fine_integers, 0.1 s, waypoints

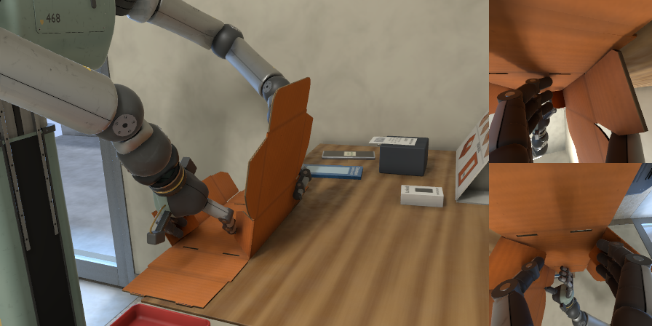R 429 -77 802, 3 64 -76, -100 5 0, 84, tips 0 -52 144, 23 48 147, 0 50 146, -23 49 147. L 513 109 800, 20 -81 -56, 98 16 13, 56, tips 0 38 145, 23 -36 147, 0 -36 146, -23 -36 146. Base. Camera 793 -760 1135, -36 89 -28, 93 37 -5
42872,-7717,80221,-17673,18500,6438,8356,0,-5162,14442,2303,4844,14660,0,4964,14643,-2303,4946,14655,51284,10934,80002,15095,16550,-6624,5556,0,3757,14528,2303,-3633,14664,0,-3569,14649,-2303,-3568,14650,0,0,0

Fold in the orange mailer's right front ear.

42936,-7741,80137,-17648,18508,6456,8373,0,-5226,14431,2303,5245,14659,0,4980,14638,-2303,4895,14682,50859,10944,78374,15120,16500,-6494,5271,0,3512,14516,2303,-4405,14832,0,-3555,14688,-2303,-3555,14688,4,-5,-7
